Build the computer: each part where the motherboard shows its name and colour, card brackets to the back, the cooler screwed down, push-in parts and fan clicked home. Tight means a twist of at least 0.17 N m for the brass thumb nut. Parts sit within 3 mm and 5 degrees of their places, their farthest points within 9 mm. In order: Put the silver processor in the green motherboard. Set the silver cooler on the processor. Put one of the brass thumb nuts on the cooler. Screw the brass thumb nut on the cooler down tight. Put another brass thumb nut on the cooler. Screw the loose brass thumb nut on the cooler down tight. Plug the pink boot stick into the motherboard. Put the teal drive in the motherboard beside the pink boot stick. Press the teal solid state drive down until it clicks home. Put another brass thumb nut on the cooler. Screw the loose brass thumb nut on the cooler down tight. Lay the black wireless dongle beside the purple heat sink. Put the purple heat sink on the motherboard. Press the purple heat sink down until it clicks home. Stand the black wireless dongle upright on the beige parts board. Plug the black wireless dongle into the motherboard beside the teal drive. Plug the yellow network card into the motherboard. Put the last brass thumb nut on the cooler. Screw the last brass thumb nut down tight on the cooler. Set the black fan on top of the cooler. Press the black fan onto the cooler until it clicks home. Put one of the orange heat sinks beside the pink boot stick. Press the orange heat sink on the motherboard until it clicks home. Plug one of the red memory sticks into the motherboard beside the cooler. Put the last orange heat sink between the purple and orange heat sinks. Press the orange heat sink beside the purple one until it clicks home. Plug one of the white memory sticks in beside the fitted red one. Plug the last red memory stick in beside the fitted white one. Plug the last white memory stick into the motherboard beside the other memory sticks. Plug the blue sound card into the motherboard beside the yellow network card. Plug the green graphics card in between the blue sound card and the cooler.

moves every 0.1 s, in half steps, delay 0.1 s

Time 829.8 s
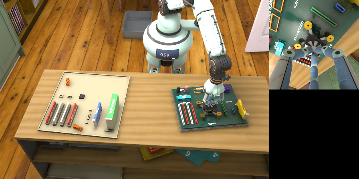C547 R583765472500600498509498400011t500485644i512507644m489507644e562661547

R501504498
R501504498
R500504500
hold
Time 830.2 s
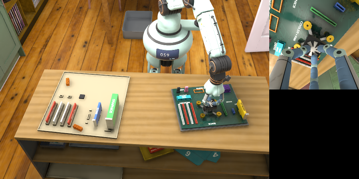C547 R583766472500600498508498400021t500481647i516509646m484510646e562661546

R500504500
R500510500
R500518500
R500530500t500499500
R500540500
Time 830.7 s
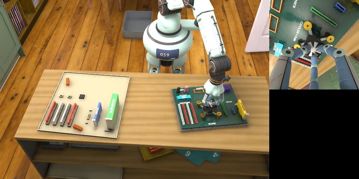C547 R583766472500600498508498400021t500482646i516509646m484510646e562662546

R501548498i500500501
R501554498t500502500i496498499m503497499
R500554500t500509497i487493494m512493494
R500552500t500518492i477487486m523486486
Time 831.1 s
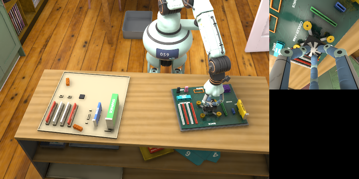C547 R583767472501600497508497400021t500482645i516509645m484510645e562662545

R500542496t500526486i469481476m531481476
R501522486t500522489i475485479m525485479
R501508487t500514494i480490485m520490485
R499498491t500510496i485492489m516493489
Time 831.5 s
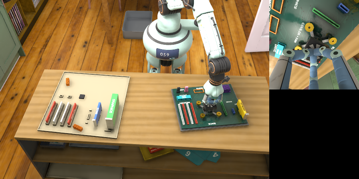C547 R583768473500600499508499400000t500492639i505502639m494501639e562663545

R500498496t500507498i489494493m512495493
Rt500489506i511507506m489508506
Ri511507506
hold
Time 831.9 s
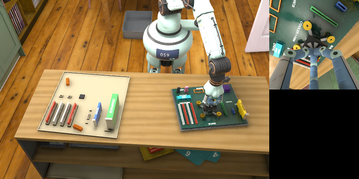C547 R583767472500600498508498400002t500491642i508504642m492504642e562662546

Rt500490505i508505504m493504504
Rt500490504i506504503m494503503
R500500500t500489504i506504503m494503503
R500502500i506504503m494503503
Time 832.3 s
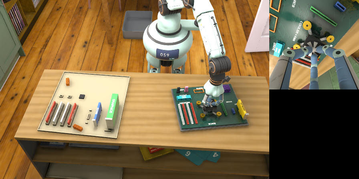C547 R583767472500600498508498400014t500486645i514508645m486508645e562662546

Rt500492503i505503502m496503502
hold
hold
R500504500t500488501i508505501m492505501
R500500500t500487501i509505500m491506500
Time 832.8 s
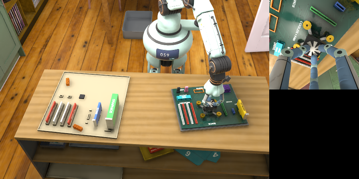C547 R583766472500600498508498400026t500479647i518511647m482510647e562662546

R499494502t500488500
R497486501i503502499m497502499
R483474493498502499500t500504499i498499499m502499499
R465466486498506499500t500507499i496498499m504497499
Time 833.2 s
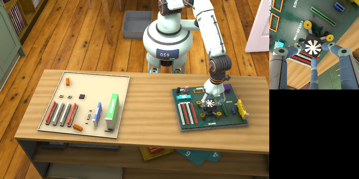C547 R583764472500600498508498400046t500466647i526515647m474515647e562661546

R440468476498512499500t500507500i496498500
R419474470498518499500t500504500
R404482464497522501500t500502500i499499500
R399486462497522501500
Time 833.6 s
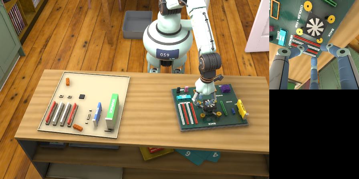C547 R568757466501600496497496400035t500474647i522513647m478513646e555659547

R399490462497522501500
R401490463496522500500
R399492462496520500500
R397490461495522502500
